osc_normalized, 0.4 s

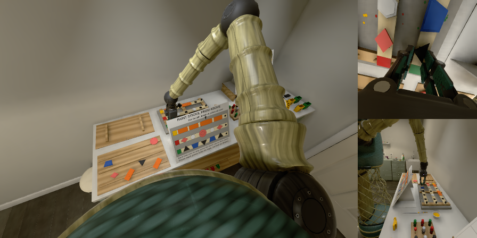R 684 -267 69, 0 1 -100, -100 9 0, 27. Base. Head -27 50. Camera 120 -36 819, 58 -29 -76, -45 -89 0

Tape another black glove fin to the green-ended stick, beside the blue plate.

[-0.003, 0.002, -0.026, 0.000, 0.000, 0.000, 0.18, 0.000, 0.000, 0.000, 0.000, 0.000]
